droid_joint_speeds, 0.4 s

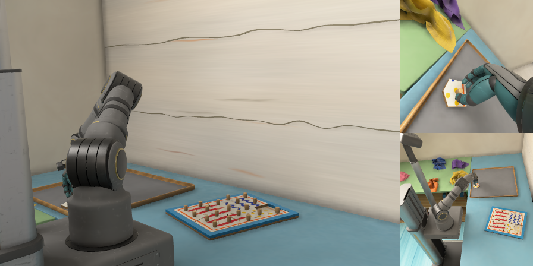R joints -36 55 40 85 -49 18 12, 267 527 803, 0 0 -100, 13 99 0, 26, tips 13 20 104, 17 59 105, 3 59 105. Torso joints 499. Base. Camera -425 -822 1228, 68 72 -16, 72 -69 -3

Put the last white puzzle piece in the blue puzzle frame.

[-0.03, 0.03, -0.04, -0.01, -0.01, -0.03, 0.01, 0.68, 0.000, 0.000, 0.000, 0.000, 0.000, 0.000, 0.000, 0.000, 0.000, 0.000, 0.000, 0.000, 0.000]
